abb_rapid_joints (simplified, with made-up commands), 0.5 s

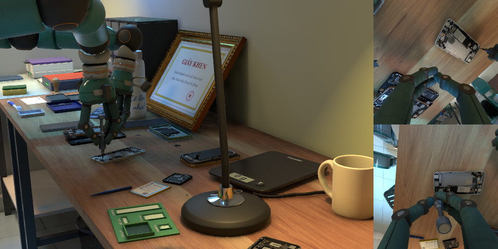R joints 118 56 -94 102 97 -73 52, 505 -109 64, 0 0 -100, 95 30 0, 3, tips 0 -10 144, 12 8 146, -12 12 145. L joints 108 27 -70 46 -81 95 -95, 581 20 56, -28 -12 -95, -70 -65 29, 0, tips 0 4 144, 12 -4 146, -12 -5 146. Torso joints 384. Base. Camera 172 -1256 391, 43 87 -25, 90 -45 -2
T_ROB_R: MoveAbsJ [117.6,55.6,-93.7,101.7,96.5,-72.7,52.1], v10, fine, tool0;
T_ROB_R: g_MoveTo 3.1;
T_ROB_R: Set_thumb [0.0,-10.1,144.4];
T_ROB_R: Set_index [11.5,8.2,145.8];
T_ROB_R: Set_middle [-11.5,12.0,145.3];
T_ROB_L: MoveAbsJ [107.5,26.5,-70.1,46.3,-80.7,94.7,-95.0], v10, fine, tool0;
T_ROB_L: g_MoveTo 0.0;
T_ROB_L: Set_thumb [0.0,4.3,144.5];
T_ROB_L: Set_index [11.5,-3.7,146.2];
T_ROB_L: Set_middle [-11.5,-5.0,145.9];
Set_torso [383.8];
Set_base [0.0,0.0,0.0];

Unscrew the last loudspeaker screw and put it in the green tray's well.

T_ROB_R: MoveAbsJ [117.4,55.5,-93.7,101.5,96.4,-72.6,52.0], v10, fine, tool0;
T_ROB_R: g_MoveTo 0.0;
T_ROB_R: Set_thumb [0.0,3.4,137.9];
T_ROB_R: Set_index [11.5,2.7,143.3];
T_ROB_R: Set_middle [-11.5,-4.5,137.8];
T_ROB_L: Set_thumb [0.0,2.7,144.0];
T_ROB_L: Set_index [11.5,-2.6,145.6];
T_ROB_L: Set_middle [-11.5,-4.1,145.5];
Set_base [0.2,0.0,0.0];
